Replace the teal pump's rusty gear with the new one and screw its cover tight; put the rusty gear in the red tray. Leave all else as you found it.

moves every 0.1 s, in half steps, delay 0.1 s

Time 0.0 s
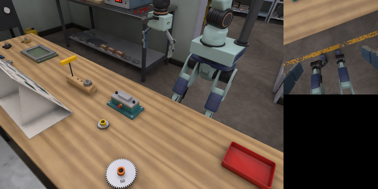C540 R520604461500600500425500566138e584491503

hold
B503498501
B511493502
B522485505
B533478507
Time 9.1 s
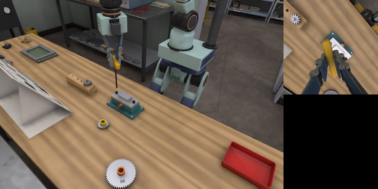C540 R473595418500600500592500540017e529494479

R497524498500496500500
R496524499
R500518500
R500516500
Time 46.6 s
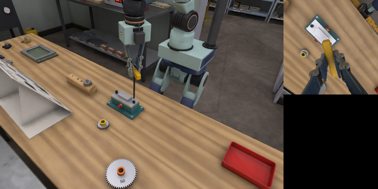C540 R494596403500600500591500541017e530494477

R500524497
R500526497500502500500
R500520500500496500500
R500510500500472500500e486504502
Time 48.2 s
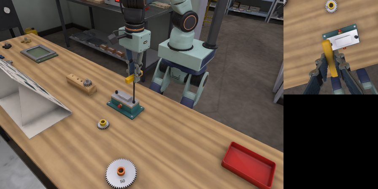C540 R493601402499600500411499546017e514500481

R503502500498382499500e462518516
R503502500498382499500
R502502501498384499500
R503502500498386499500e455526515
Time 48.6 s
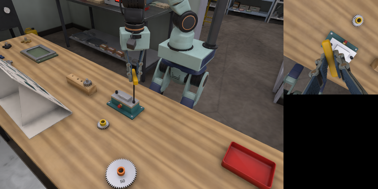C540 R494601402499600500408499460017e507503485

R503502500500382500500
R500502500500382497500
R500502500500382497500e450538514
R502502501500384497500
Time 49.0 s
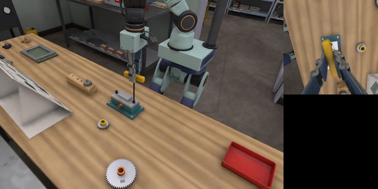C540 R493601402499600500472500404017e497510488

R502502501498384499500
R502502501498384499500e454546510
R501502498500384497500
R501502498501384498500
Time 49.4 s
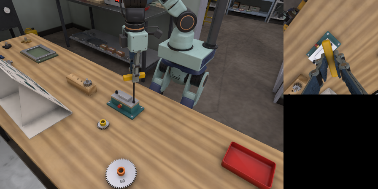C540 R494601403499600500557500418017e488519489

R501502498498388499500
R502502501498404499500e466542504
R500500500500430497500
R501494498
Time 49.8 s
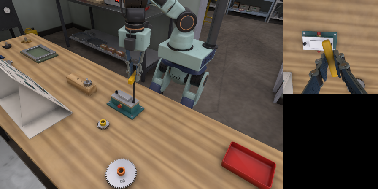C540 R493601403499600500598501480017e482527490

R501486498500504497500
R503480500498542499500
R502482501498574499500
R499488502500596500500
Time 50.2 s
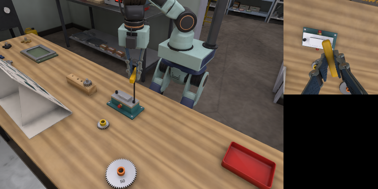C540 R494598402500600500597500474017e483525490

R500492500500610500500e535460497
R501492498500616500500
R500492500501616498500
R500494500501618498500
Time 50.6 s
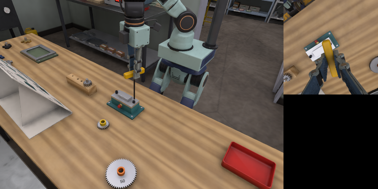C540 R494597402500600499549500413017e491515490

R500498500500616500500e542464492
R500500500500618500500
R500500500500618500500
R498498499500618500500
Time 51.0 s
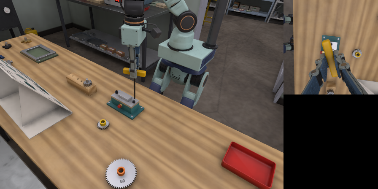C540 R494596402500600500453500412017e504505487

R498498499500616500500e538478487
R500500500501618498500
R500500500501618498500
R498498499500618500500
